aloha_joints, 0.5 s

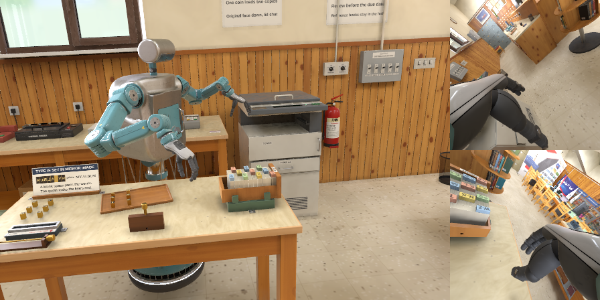R joints 20 60 -2 104 47 -76 31, 494 -471 179, 2 4 -100, 96 -29 1, 42, tips 15 19 124, 21 75 125, 4 75 126. L joints -29 62 46 136 49 -90 51, 345 470 220, 0 0 -100, -85 -52 0, 96, tips 15 12 123, 21 -106 124, 4 -106 125. Torso joints 348. Base. Camera 1101 -1473 631, -39 87 -30, 92 40 -5
[-0.508, 1.085, 0.811, 2.380, 0.857, -1.563, 0.895, 1.00, 0.015, 0.012, 0.123, 0.021, -0.106, 0.124, 0.004, -0.106, 0.125, 0.354, 1.052, -0.030, 1.818, 0.824, -1.327, 0.534, 0.43, 0.015, 0.019, 0.124, 0.021, 0.075, 0.125, 0.004, 0.075, 0.126, 0.348, 0.000, 0.000, 0.000]

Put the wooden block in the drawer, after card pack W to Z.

[-0.508, 1.086, 0.811, 2.380, 0.857, -1.564, 0.895, 1.00, 0.015, 0.012, 0.123, 0.021, -0.106, 0.124, 0.004, -0.106, 0.125, 0.016, 1.104, 0.285, 1.915, 0.706, -1.437, 0.827, 0.44, 0.015, 0.018, 0.124, 0.021, 0.075, 0.125, 0.004, 0.075, 0.126, 0.348, 0.000, 0.000, 0.000]
